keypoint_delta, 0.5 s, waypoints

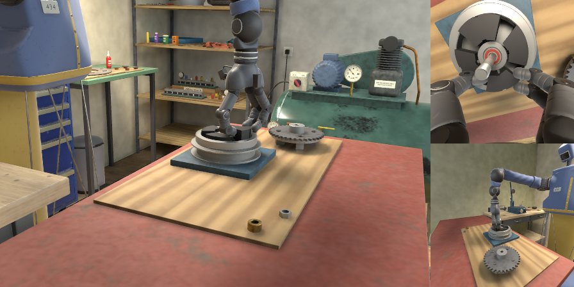R 78 282 1043, 0 100 0, 73 0 68, 46, tips 0 -37 161, 15 29 159, -15 33 159. Camera 374, 1 29 96, 100 -3 0

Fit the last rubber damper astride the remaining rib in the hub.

R500501500492499492508499507t500494506i500504500m500504506
